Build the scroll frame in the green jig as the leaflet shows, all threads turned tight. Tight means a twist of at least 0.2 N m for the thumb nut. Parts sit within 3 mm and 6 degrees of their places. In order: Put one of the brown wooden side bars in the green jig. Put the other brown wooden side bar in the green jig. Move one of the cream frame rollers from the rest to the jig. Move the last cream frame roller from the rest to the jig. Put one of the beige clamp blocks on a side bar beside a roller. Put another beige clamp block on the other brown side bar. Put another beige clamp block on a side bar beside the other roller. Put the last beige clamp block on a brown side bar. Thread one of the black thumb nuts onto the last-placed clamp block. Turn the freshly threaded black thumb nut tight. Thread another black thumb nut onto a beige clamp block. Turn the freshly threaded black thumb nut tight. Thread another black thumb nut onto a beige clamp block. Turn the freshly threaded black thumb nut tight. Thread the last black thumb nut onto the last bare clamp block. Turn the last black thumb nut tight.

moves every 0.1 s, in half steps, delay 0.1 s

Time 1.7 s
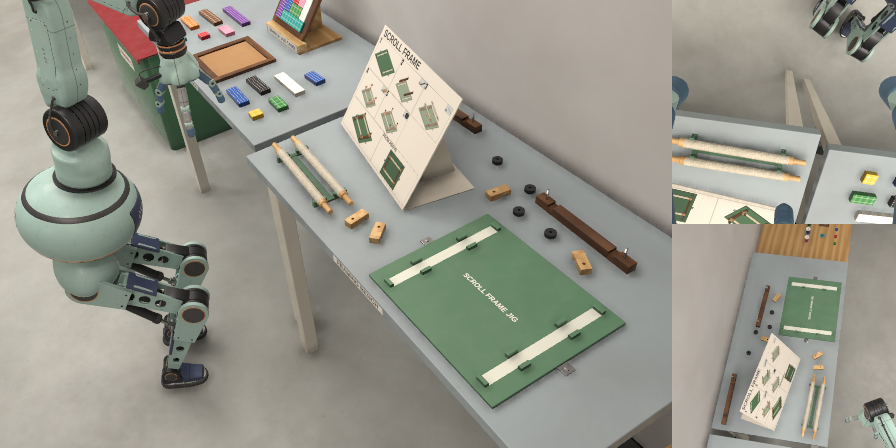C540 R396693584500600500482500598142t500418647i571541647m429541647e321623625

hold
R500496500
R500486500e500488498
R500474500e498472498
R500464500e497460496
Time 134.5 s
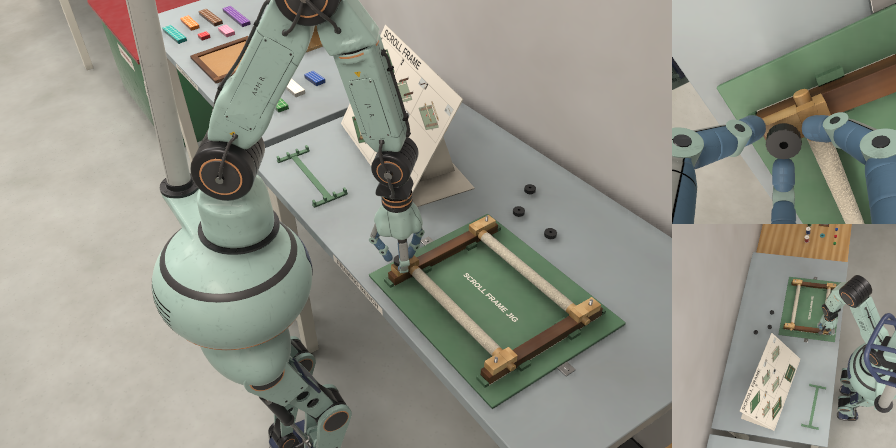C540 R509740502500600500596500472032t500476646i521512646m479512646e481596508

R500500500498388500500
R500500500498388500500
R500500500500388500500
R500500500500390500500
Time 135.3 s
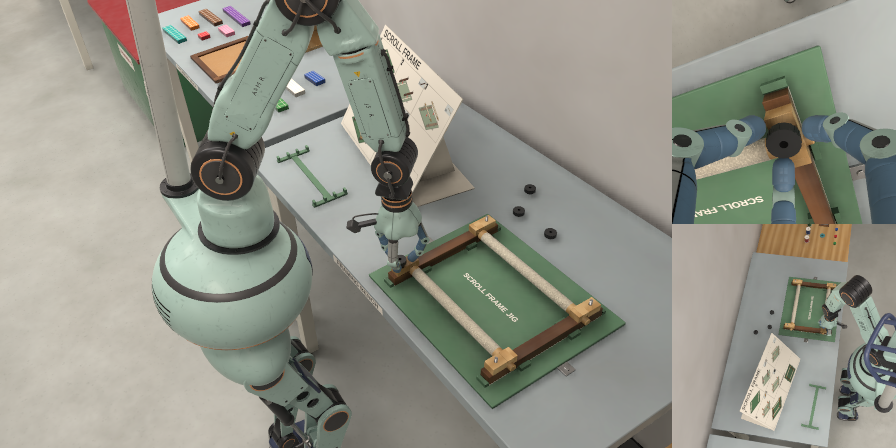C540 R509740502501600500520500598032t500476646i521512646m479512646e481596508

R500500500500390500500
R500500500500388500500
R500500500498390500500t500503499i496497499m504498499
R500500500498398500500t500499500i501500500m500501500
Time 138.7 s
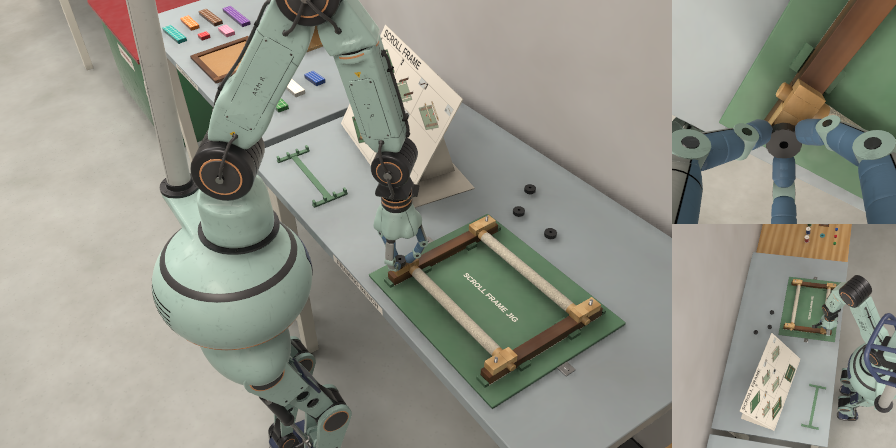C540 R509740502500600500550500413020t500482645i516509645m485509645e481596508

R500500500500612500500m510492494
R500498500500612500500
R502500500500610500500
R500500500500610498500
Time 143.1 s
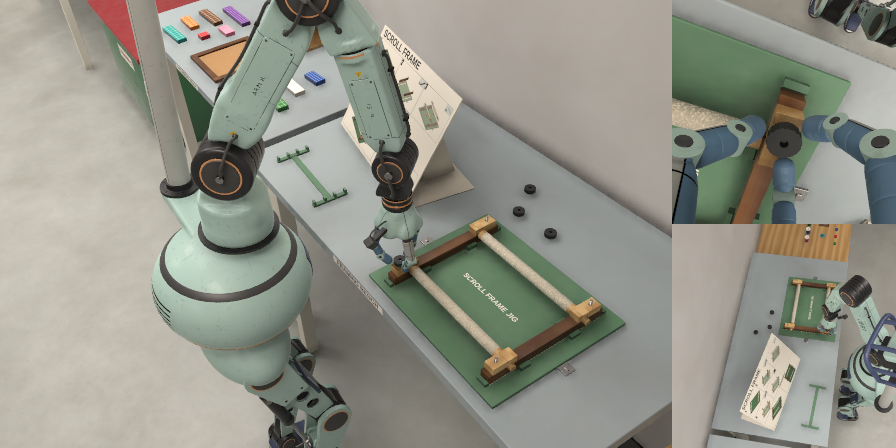C540 R509740502500600500455500589032t500476647i521512646m479512646e481596508

R500502500498404500500t500501500i499499500m502499500
R500502500500438500500t500504498i495497498m505497498
R500500500t500499501i501501501m500500501
hold
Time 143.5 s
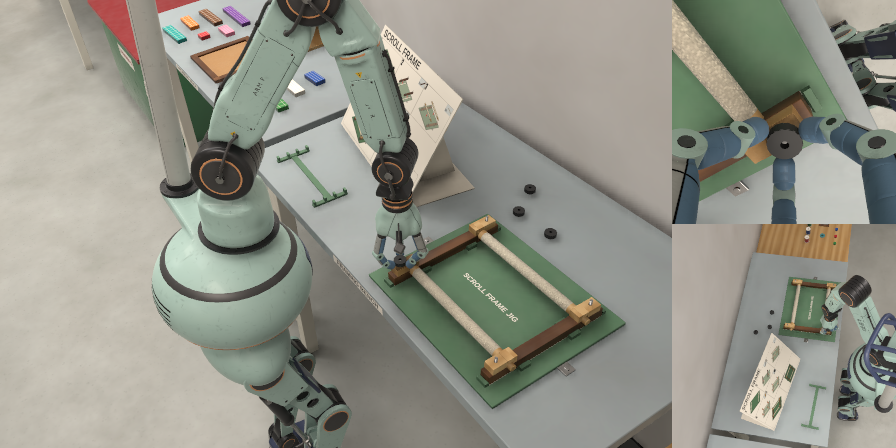C540 R509740502500600500414500551025t500479646i518510646m482510645e481596509

Rt500503501i502501501m502499501
R500500500500500500500t500501500i499500500m500500501
Rt500505498i494496498m505497498
Rt500508496i488493495m510494495
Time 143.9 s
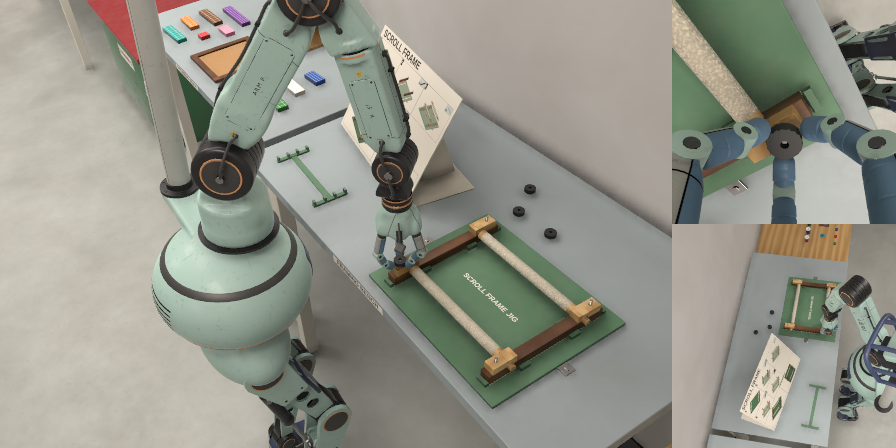C540 R509740502500600500414500551026t500480647i519511647m482510647e481596508

Rt500512495i484491492m515491492
Rt500509496i488493494m511494494
R500500500500508500500
R500500500500546500500m510494495
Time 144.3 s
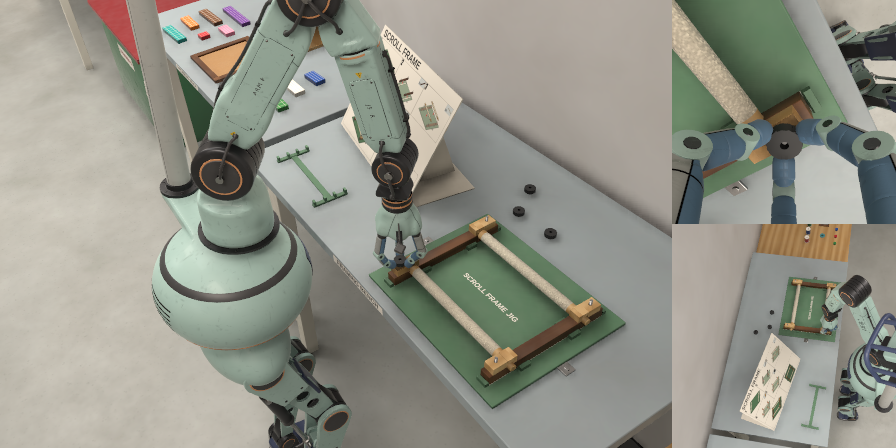C540 R509740502500600500415500552020t500482646i516509646m485509645e481596508

R500498500500588500500
R500498500500606500500t500509496i487493494m511493495
R500500500500610500500t500510496i486493493m512492494
R500500500500612500500
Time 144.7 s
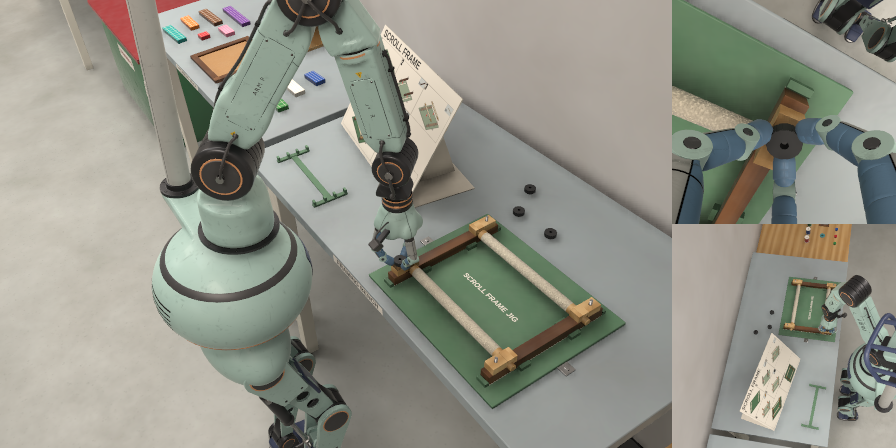C540 R509740502500600500462500592020t500482646i516509646m485509646e481596509

R500500500500612500500
R500500500500614500500
R500500500502612500500
R500500500502610498500
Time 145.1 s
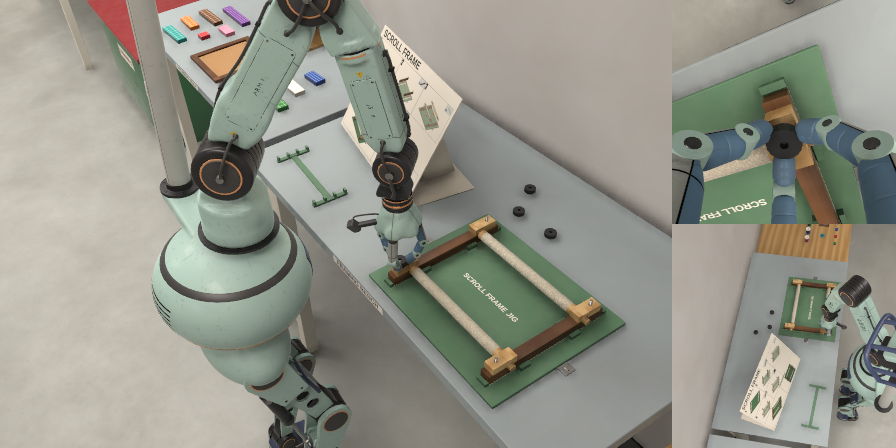C540 R509740502500600500543500590020t500482646i516509646m485509646e481596509

R500500500500610500500
R500500500500612500500
R500500500500612500500
R500500500500614500500
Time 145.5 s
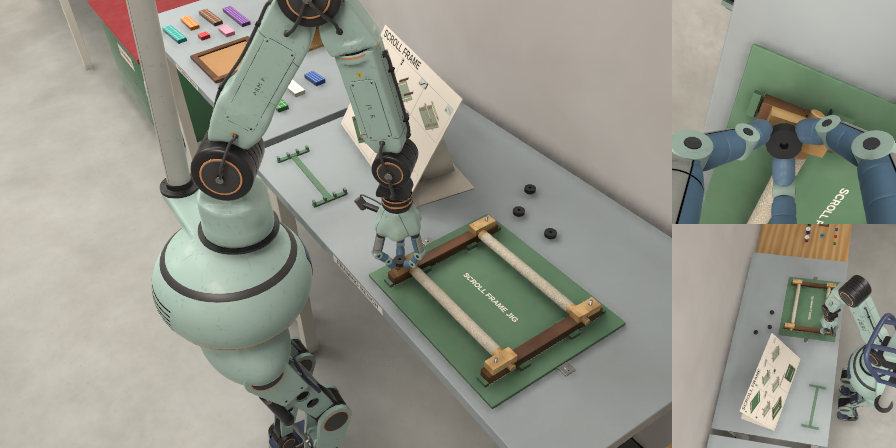C540 R509740502500600500595500530020t500482646i516509646m485509646e481596508

R500500500500612500500
R500500500500610498500
R502500500500612498500
R502500500502612500500
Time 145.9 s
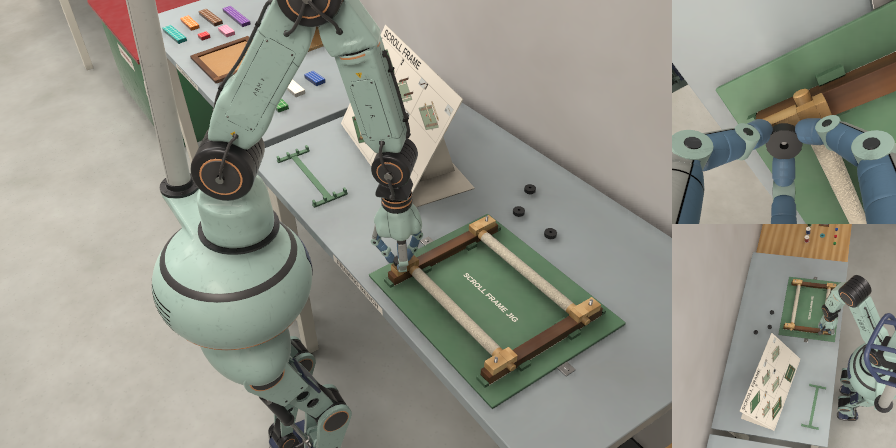C540 R509740502500600500587499450020t500482646i516509646m485509646e481596509

R502500500502612500500
R502500500500612500500
R500500500500610500500
R500500500500610500500
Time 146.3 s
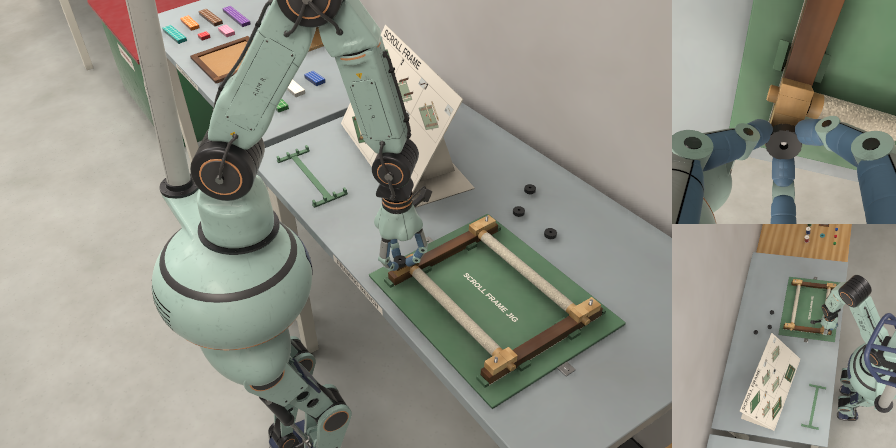C540 R509740502500600500522500402020t500482646i516509646m484508646e482596508

R500500500500612500500
R500500502500612500500
R500500500500610500500
R502500500500610500500
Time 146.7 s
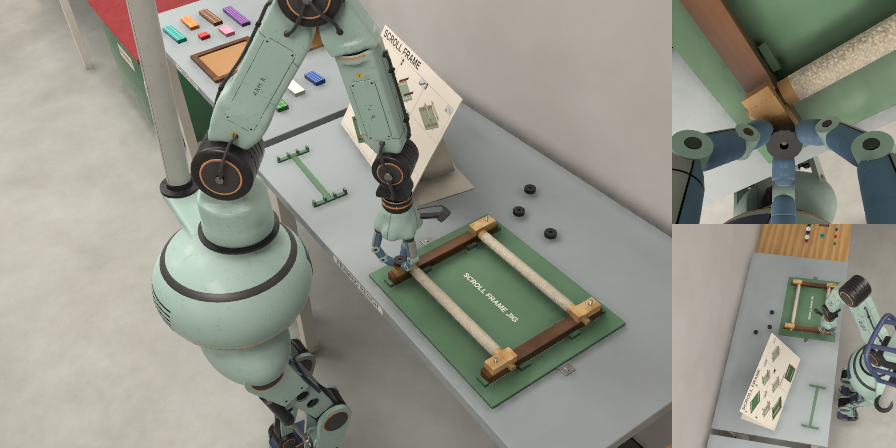C540 R509740502500600500443500418020t500482646i516509646m485509646e482596508

R502500500500604500500
R500500500500566500500
R500500500500526500500
Rt500509496i489493494m510493494
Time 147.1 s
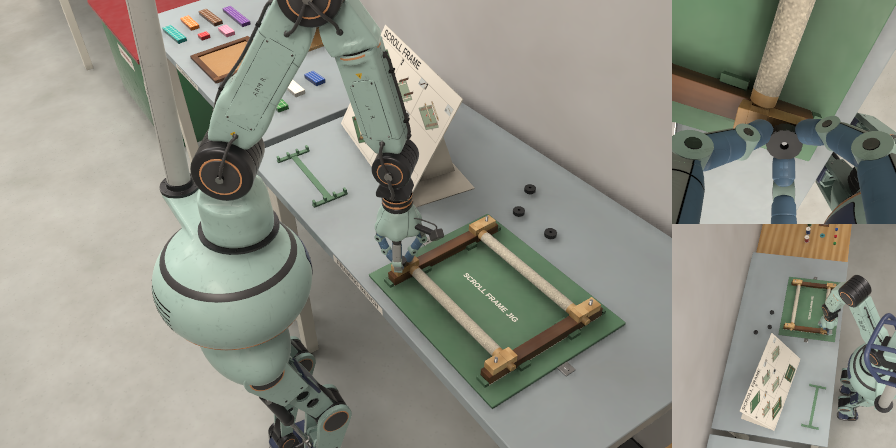C540 R509740502500600500406500465020t500482646i516509646m485509646e482596508

Rt500507497i491494496m508495496
Rt500505498i493496497m506496497
Rt500502499i497499499m502499499
Rt500499500i501500500m499500500
Rt500497500i502501500m498501500
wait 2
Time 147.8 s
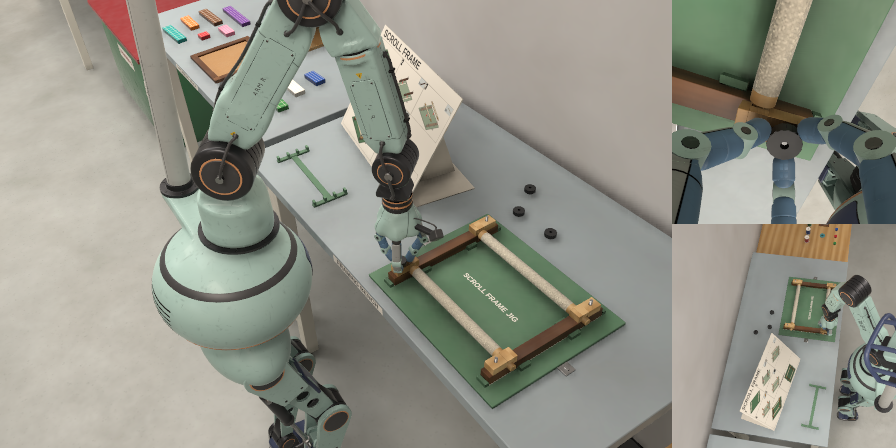C540 R509740502500600500406500465024t500480646i518510646m483510646e482596508

R500500500498492500500t500498500i502501500m498501500
R500498500498454500500t500498500m497502500
R500498500500414500500t500498500i502501500
R500498500500394500500t500498500i502501500
